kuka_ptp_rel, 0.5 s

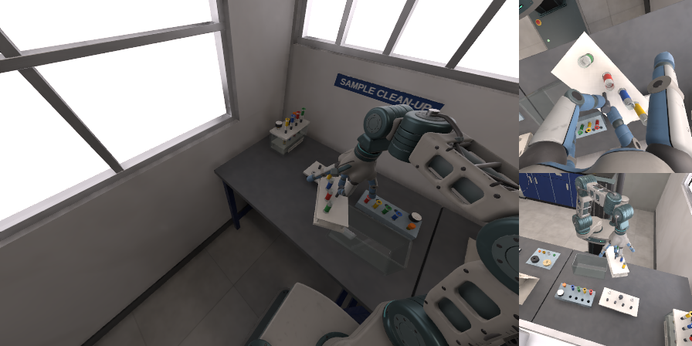R joints 17 -68 7 93 -3 77 29, 444 240 256, 2 4 -100, 91 41 3, 10, tips 0 -14 156, 108 0 151, 0 15 157, -98 0 156. Torso joints 585. Base. Camera -2 216 734, 49 44 -76, 67 -74 0

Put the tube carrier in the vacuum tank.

PTP_REL {A1 4.59, A2 -0.32, A3 -2.15, A4 1.85, A5 -2.03, A6 0.66, A7 -20.48}
GRIP(0.5)
